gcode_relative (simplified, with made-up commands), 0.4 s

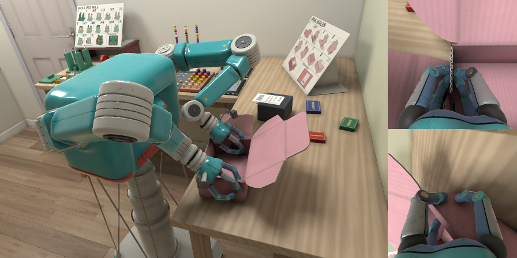R 445 -111 40, 72 12 -68, -66 40 -63, 32, tips 0 -20 120, 17 0 119, 0 25 121, -17 0 119. L 400 94 31, 73 15 -67, 60 -62 51, 0, tips 0 6 122, 8 0 121, 0 -8 122, -7 0 123. Base. Camera 647 -653 609, -42 74 -52, 90 43 -11

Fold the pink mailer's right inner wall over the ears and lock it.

T1 G91 G1 X-0.8 Y-0.6 Z-3.2 A-3.0 B-2.2 C0.8 S9.6
T1 M100 (thumb) 0.0 -6.1 5.0
T1 M100 (index) 11.0 0.0 8.2
T1 M100 (middle) 0.0 11.0 8.1
T1 M100 (ring) -10.7 0.0 8.1
T2 G91 G1 X0.0 Y0.0 Z0.0 A0.0 B0.0 C0.0 S0.0
